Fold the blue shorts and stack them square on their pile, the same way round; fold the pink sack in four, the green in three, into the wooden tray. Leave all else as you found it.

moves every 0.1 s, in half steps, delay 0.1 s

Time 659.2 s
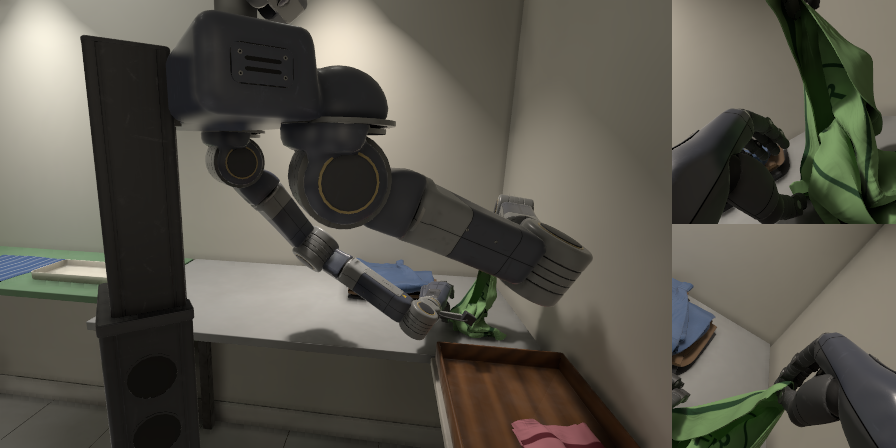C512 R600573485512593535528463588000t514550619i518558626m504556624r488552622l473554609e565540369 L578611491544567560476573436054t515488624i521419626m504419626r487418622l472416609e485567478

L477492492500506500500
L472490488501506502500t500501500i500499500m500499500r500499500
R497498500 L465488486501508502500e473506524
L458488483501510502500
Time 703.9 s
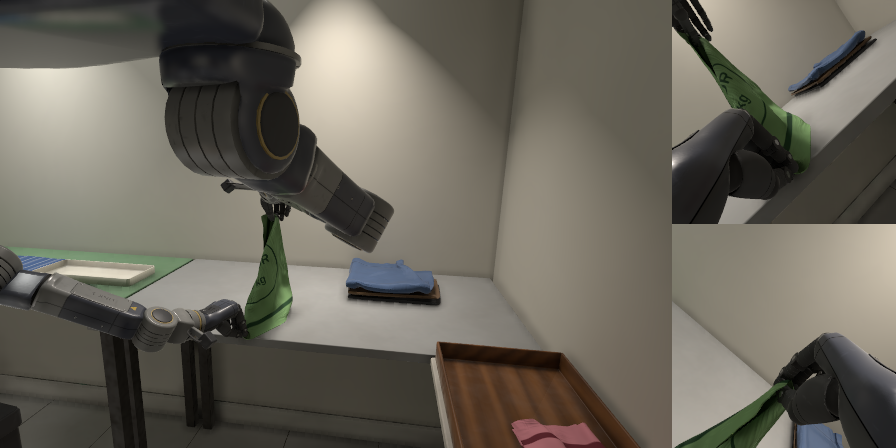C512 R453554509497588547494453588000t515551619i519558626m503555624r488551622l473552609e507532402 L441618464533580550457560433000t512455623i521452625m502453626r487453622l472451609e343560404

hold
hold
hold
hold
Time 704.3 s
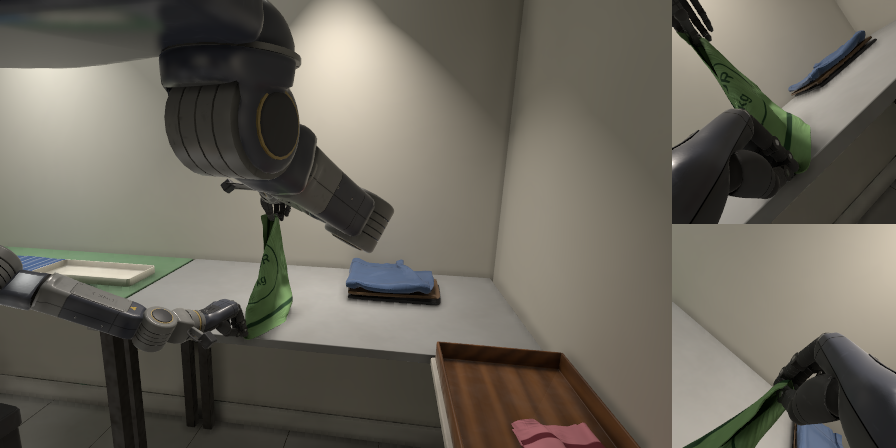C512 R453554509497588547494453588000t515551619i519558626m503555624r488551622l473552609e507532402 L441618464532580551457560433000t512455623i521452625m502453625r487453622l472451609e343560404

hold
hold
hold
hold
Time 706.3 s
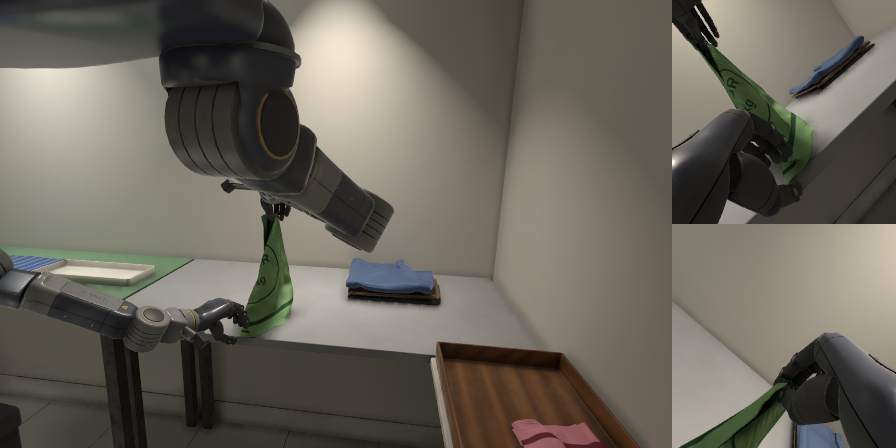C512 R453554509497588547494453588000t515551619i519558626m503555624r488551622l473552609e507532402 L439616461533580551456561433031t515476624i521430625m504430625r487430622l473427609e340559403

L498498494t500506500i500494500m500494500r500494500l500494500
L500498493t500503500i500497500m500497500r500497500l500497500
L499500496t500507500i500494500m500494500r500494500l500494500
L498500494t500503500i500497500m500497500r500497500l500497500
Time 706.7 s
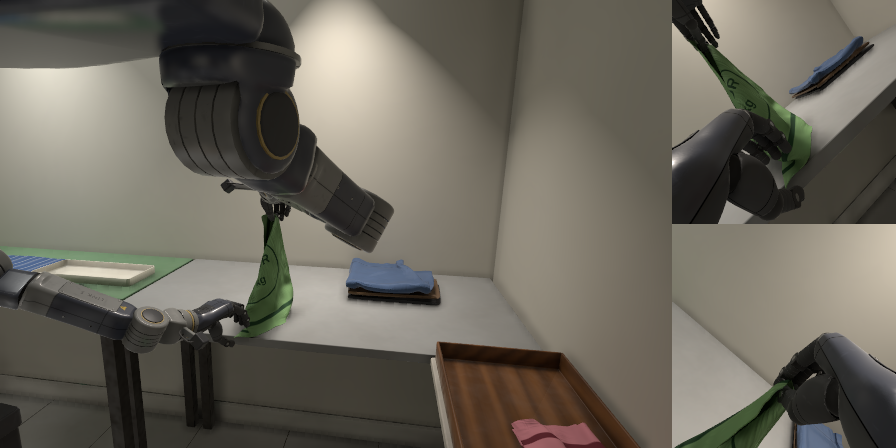C512 R453554509497588547494453588000t515551619i519558626m503555624r488551622l473552609e507532402 L439616460533580551457561433042t515481625i521424625m504424625r487424622l473422610e340560403

Lt500506500i500494500m500494500r500494500l500494500
L498500494t500503500i500497500m500497500r500497500l500497500
Lt500507500i500494500m500494500r500494500l500495500
L499498496t500503500i500498500m500497500r500497500l500498500
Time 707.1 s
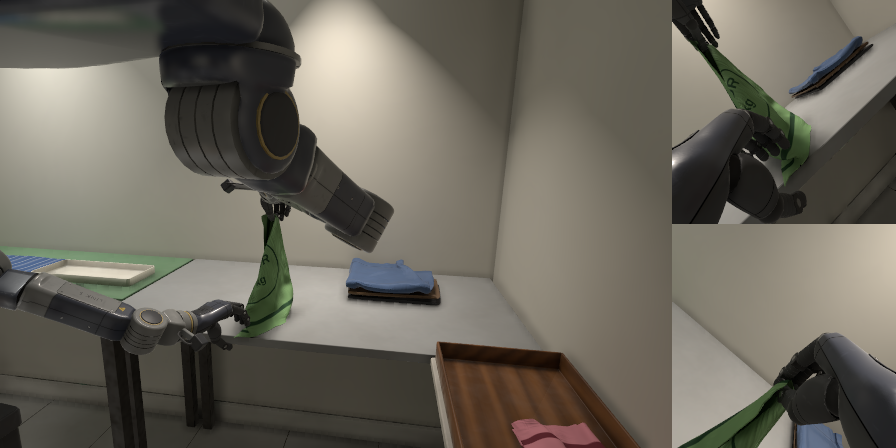C512 R453554509497588547494453588000t515551619i519558626m503555624r488551622l473552609e507532402 L439616459533580551457561433056t515489625i521418625m504418625r487417622l472415610e339559403

L498498494t500506500i500494500m500494500r500494500l501497500
hold
Ll500498500
Ll500497499
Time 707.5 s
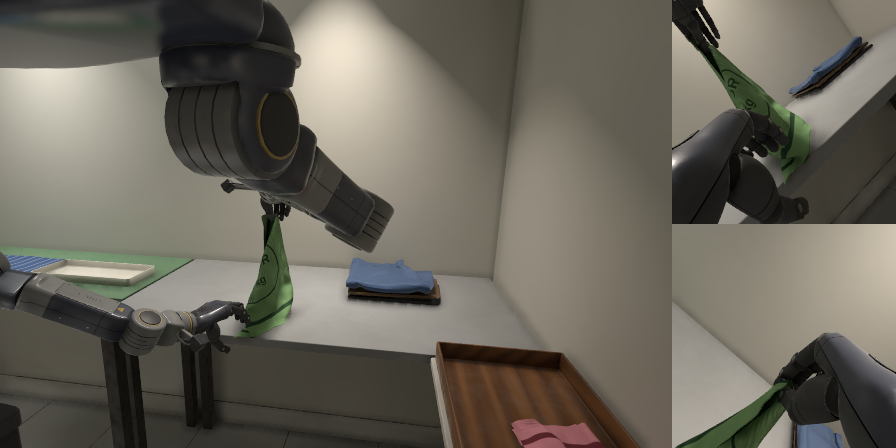C512 R453554509497588547494453588000t515551619i519558626m503555624r488551622l473552609e507532402 L439616459533580551457561433065t515493625i521413625m504413625r487413622l473411609e339559403

hold
hold
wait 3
L497500500501498502500
L492500503502496503500
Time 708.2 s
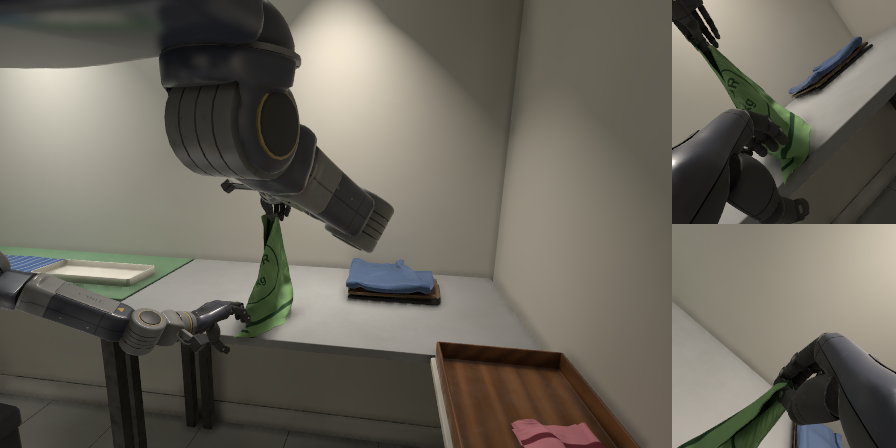C512 R453554509497588547494453588000t515551619i519558626m503555624r488551622l473552609e507532402 L438616459532580551457561433065t515493625i521413625m504413625r487412622l473410609e339560403

L490500507504494505500
L489502508503494508500
L488506511504494509500
L488508514505494506500
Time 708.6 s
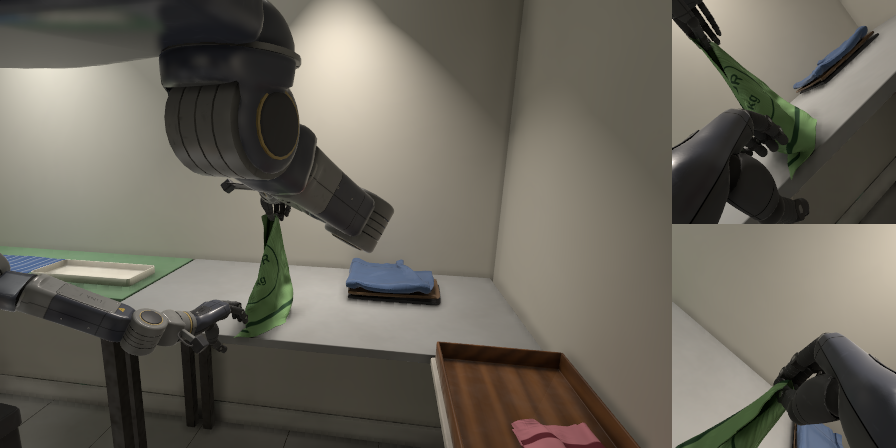C512 R453554509497588547494453588000t515551619i519558626m503555624r488551622l473552609e507532402 L436617461526580554456560433065t515493625i521413625m504413625r487412622l473410609e340560402

L491510511502496503500
L494510512502498503500
L495512511
L498512507
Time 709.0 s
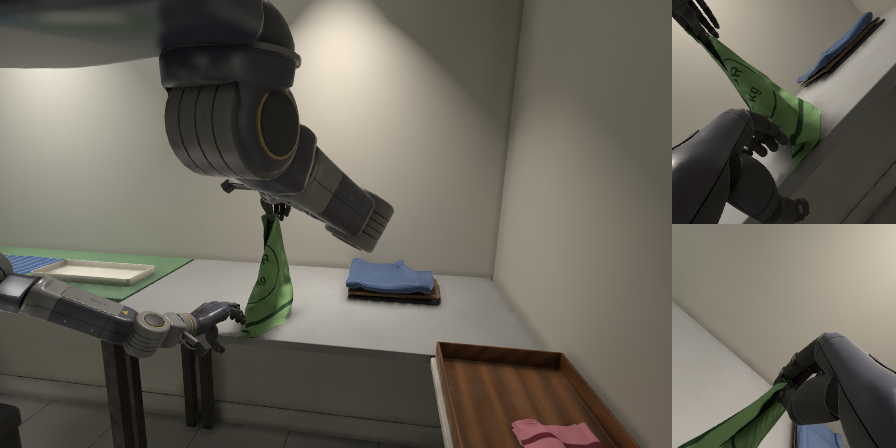C512 R453554509497588547494453588000t515551619i519558626m503555624r488551622l473552609e507532402 L434619464523579556456560433065t515493625i521413625m504413625r487412622l473410609e341561402

L500510503
L501506502
L498504501
hold
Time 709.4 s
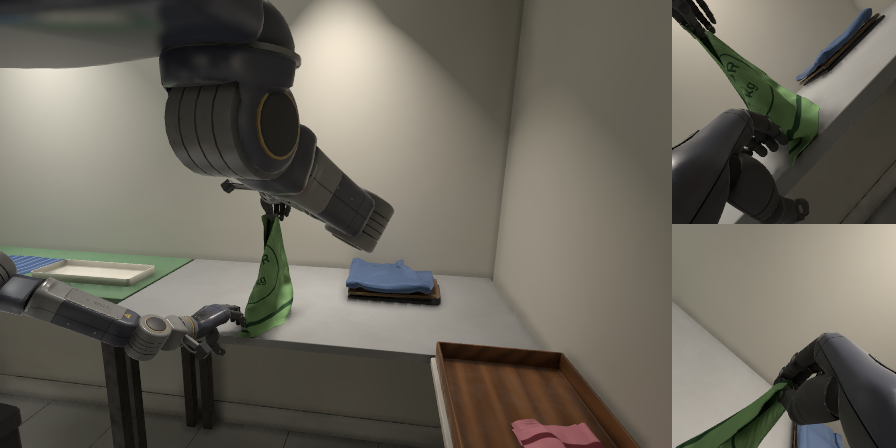C512 R453554509497588547494453588000t515551619i519558626m503555624r488551622l473552609e507532402 L434622465523579556456560433065t515493625i521413625m504413625r487412622l473410609e342561402

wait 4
L502500499
L503504498499500498500
L505506496
L503506498
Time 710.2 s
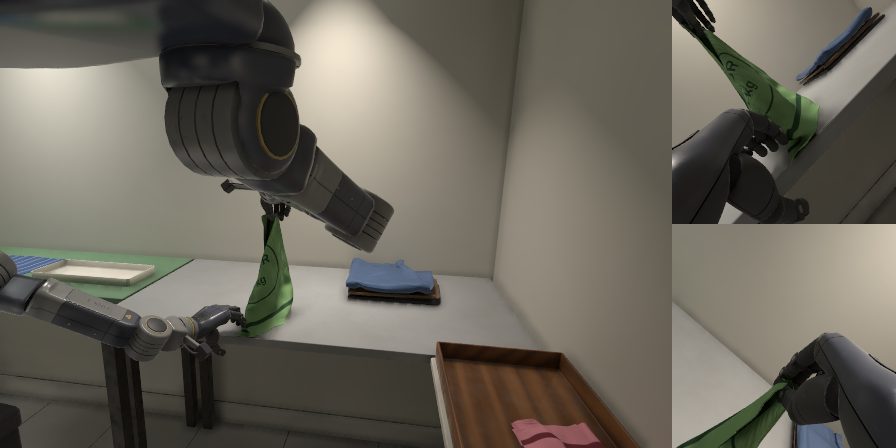C512 R453554509497588547494453588000t515551619i519558626m503555624r488551622l473552609e507532402 L434622465524580556457560433065t515493625i521413625m504413625r487412622l473410609e343561402

L502506499
hold
L500502497
L499502498
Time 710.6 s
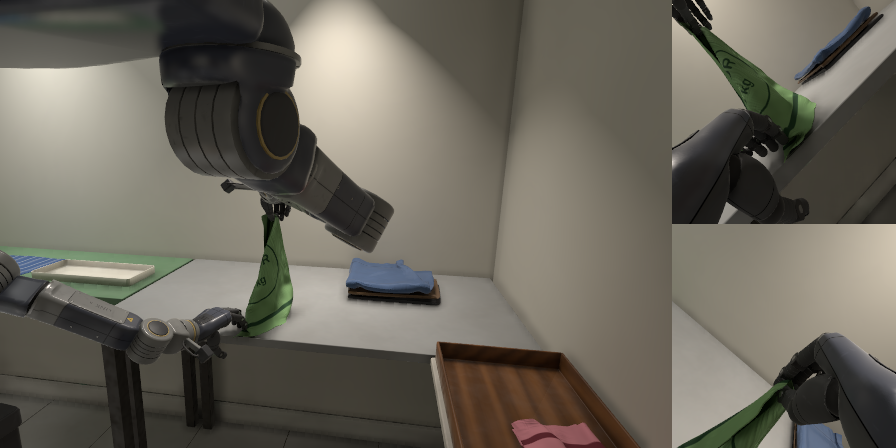C512 R453554509497588547494453588000t515551619i519558626m503555624r488551622l473552609e507532402 L435623465524580556457560433065t515493625i521413625m504413625r487412622l473410609e344562402

L499502498
L499504498
hold
L500502497
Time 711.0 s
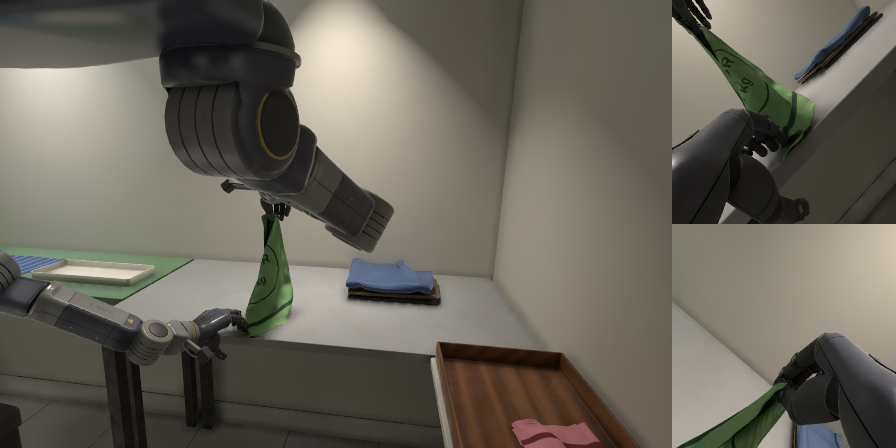C512 R453554509497588547494453588000t515551619i519558626m503555624r488551622l473552609e507532402 L435625465524580556457560433065t515493625i521413625m504413625r487412622l473410609e344562402

L500502497
L502504499
L500504500
L499504498
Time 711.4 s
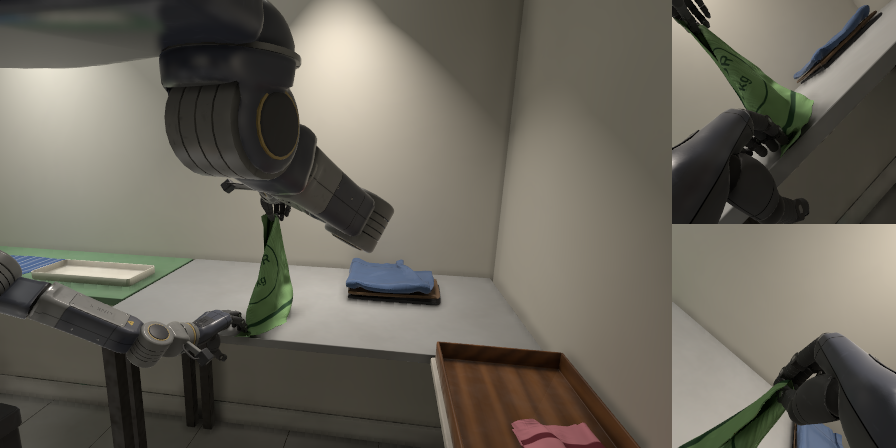C512 R453554509497588547494453588000t515551619i519558626m503555624r488551622l473552609e507532402 L435625465524580556457560433066t515493625i521412625m504413625r487412622l473410609e345562402

hold
Li500502500
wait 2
L499502498i500503501
L499502496
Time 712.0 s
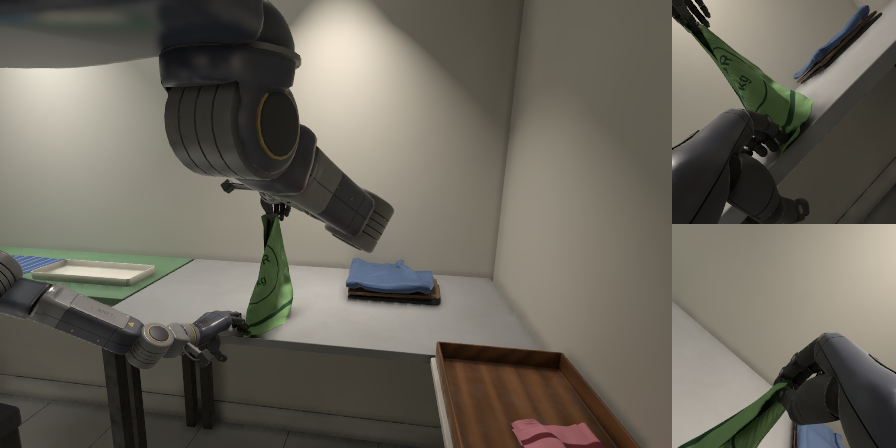C512 R453554509497588547494453588000t515551619i519558626m503555624r488551622l473552609e507532402 L435626465524579556457560433066t515493625i521411625m504413625r487412622l473410609e345562402

L498502494i500504501
L498502494i500505500
L499502491
L497502490i500506500
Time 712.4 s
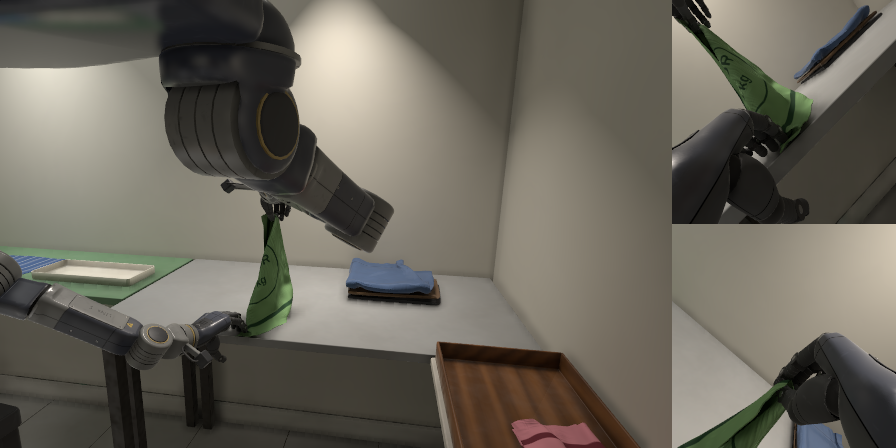C512 R453554509497588547494453588000t515551619i519558626m503555624r488551622l473552609e507532402 L435626464524579556457560433066t515493625i521411625m504413625r487412622l473410609e344562402

L497502490i500506500
L497502490i500507500
L497502490
L497502490i500507500
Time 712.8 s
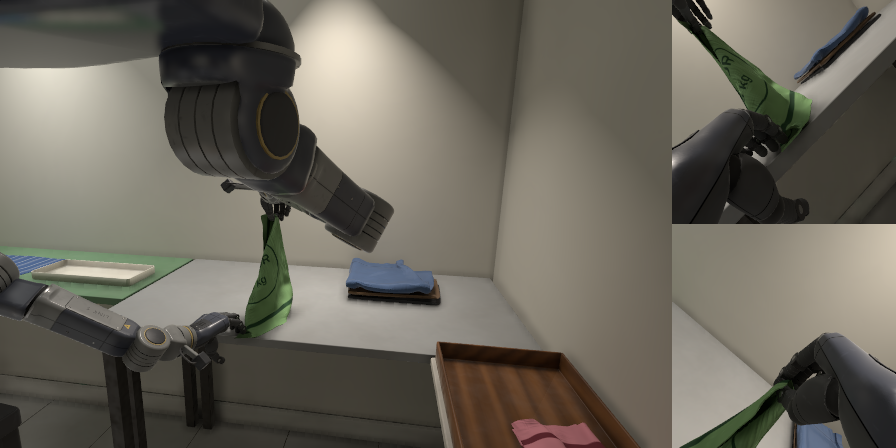C512 R453554509497588547494453588000t515551619i519558626m503555624r488551622l473552609e507532402 L434626463524579556457561433066t515493625i521411625m504413625r487412622l473410609e344562401

L497502490
L497502492i500507500
L498502494
hold
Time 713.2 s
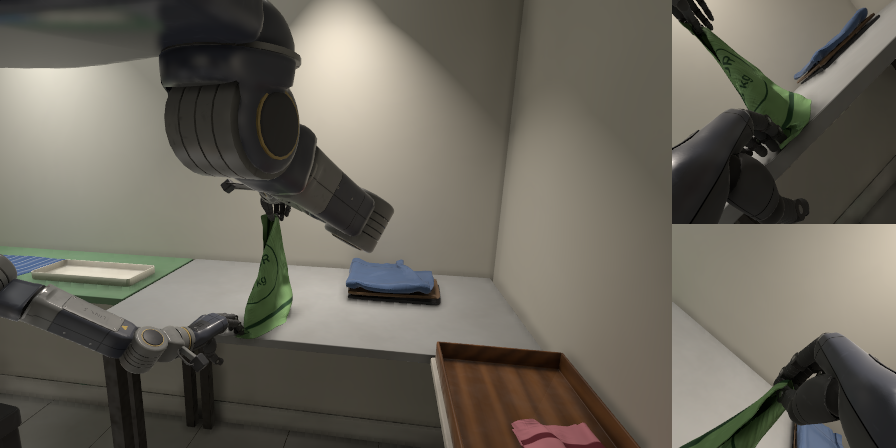C512 R453554509497588547494453588000t515551619i519558626m503555624r488551622l473552609e507532402 L434625461524579556457561433065t515493625i521413625m504413625r487412622l473410609e343562401

hold
hold
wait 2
L500498497t500499500m500502500r500502500l500502501
L502490499t500496500i500505501m500501500r500506500l500507501
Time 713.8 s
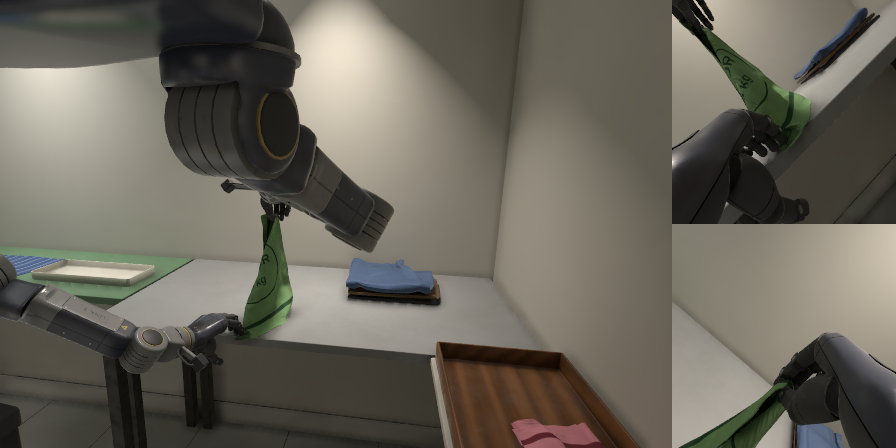C512 R453554509497588547494453588000t515551619i519558626m503555624r488551622l473552609e507532402 L434625461524579556457560433065t515493625i521414625m504413625r487413622l473410609e343562401

L503486500t501483499i500510500m500505499r500506500
L503486500t500496500i500504500m500505500l500503499
L504488499t500499500m500502500r500505500l499504499
L506490498499502498500t500495500i500505500m500504500r500507500l500507500
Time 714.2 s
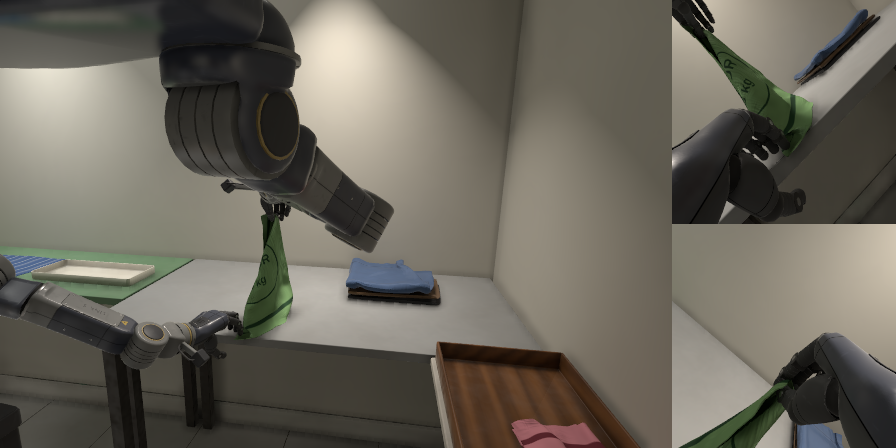C512 R453554509497588547494453588000t515551619i519558626m503555624r488551622l473552609e507532402 L434623462524580556457560433050t515484624i521421625m504418625r487419622l473417609e342562401

L508492497499504496500t500500499i500501500m500501500r500504500l500503500
L506494498499502496500t500495499i500503500m500502500r500503500l500503500
L508494497499502496500t500502500i500499500m500503500r500499500l500498500
L509494496499504496500t500499501i500502500m500504500r500500499l500499500
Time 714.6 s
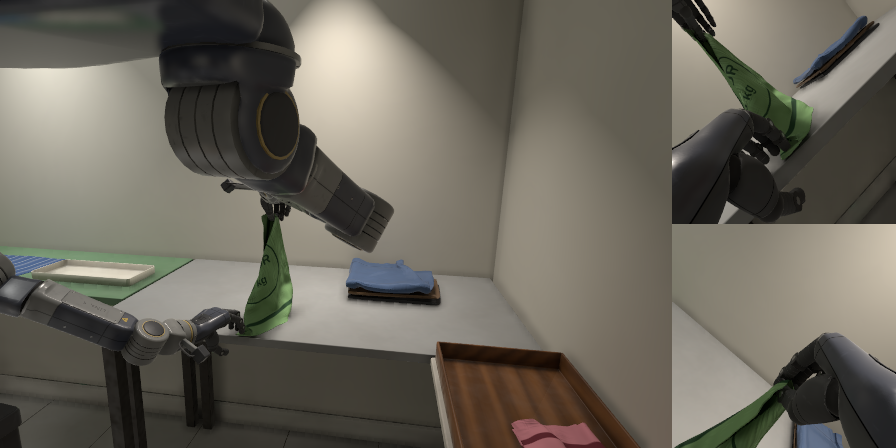C512 R453554509497588547494453588000t515551619i519558626m503555624r488551622l473552609e507532402 L436622462527579555457560433045t515482624i521423625m504420625r487424622l473423609e342561402

L508494497499504496500t500498500i500502500m500501500r500500499l500499500
L506494498t501491499i500506499m500501500r500501500l500501500
L504494499t500501500i500501500m500502500r500500501
Lt500503500i500499500
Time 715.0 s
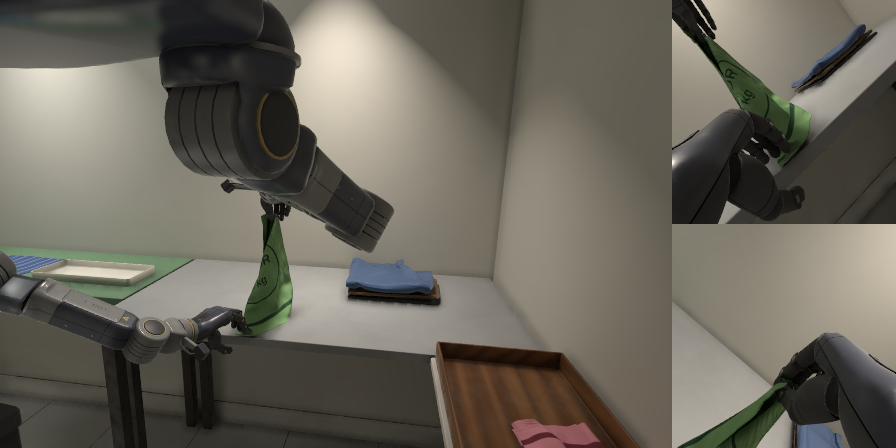C512 R453554509497588547494453588000t515551619i519558626m503555624r488551622l473552609e507532402 L438620461530579554457561433037t516477624i521427625m504423625r487424621l472422609e342561402

hold
hold
hold
hold
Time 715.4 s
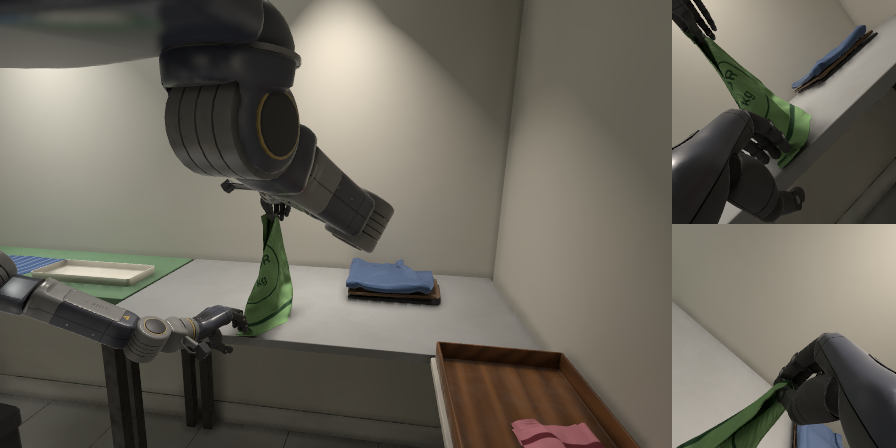C512 R453554509497588547494453588000t515551619i519558626m503555624r488551622l473552609e507532402 L438620461530579554457561433042t515482624i521425625m504425625r487424622l472422609e342561402

hold
L499500498
hold
L499500498
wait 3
L500498503500498500500
L500498507500496500500
L500498507500496500500
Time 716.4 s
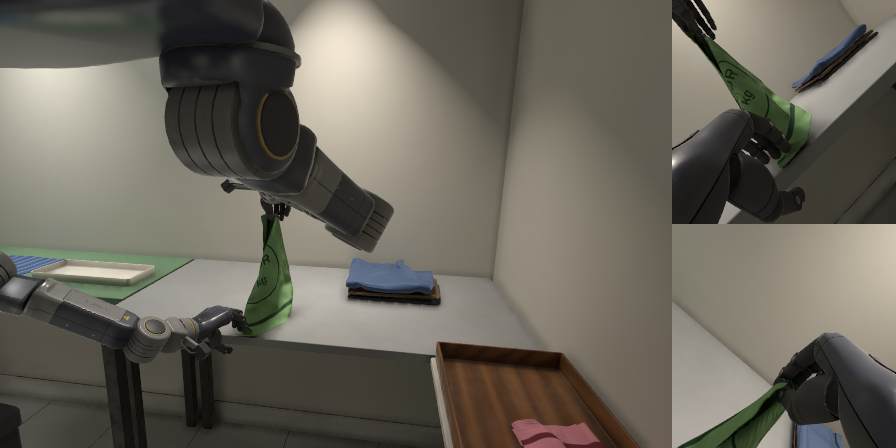C512 R453554509497588547494453588000t515551619i519558626m503555624r488551622l473552609e507532402 L438620462529579554458561433042t515482624i521425625m504425625r487424622l472422609e343561402

L501498509502496499500
L501498509503496500500
L500498507501496502500
L499502506500496500500
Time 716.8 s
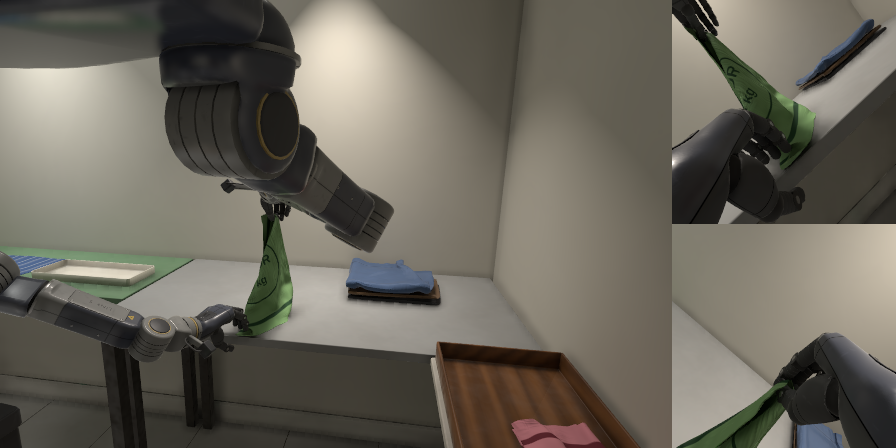C512 R453554509497588547494453588000t515551619i519558626m503555624r488551622l473552609e507532402 L438620464527579555460562432042t515482624i521425625m504425625r487424622l472422609e344562402

L501506502
L501506502
L500506500
L499506498
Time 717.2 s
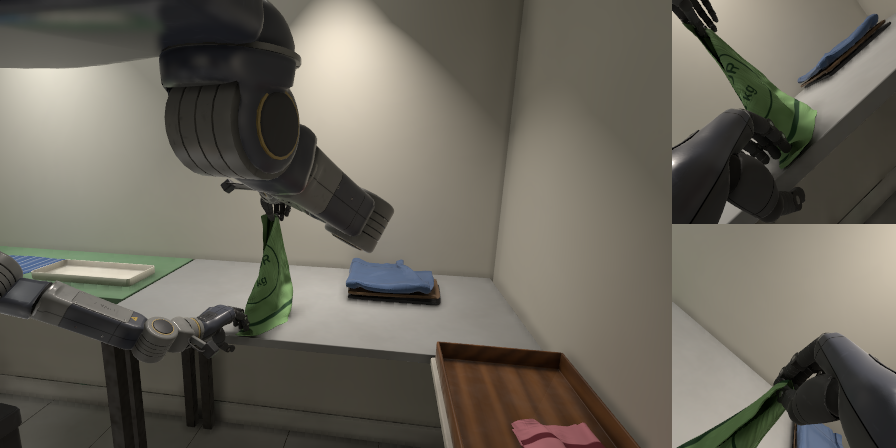C512 R453554509497588547494453588000t515551619i519558626m503555624r488551622l473552609e507532402 L438622466527579556461562432042t515482624i521425625m504425625r487424622l472422609e346563402

L500504497
L502504499
L500504497
L499502498
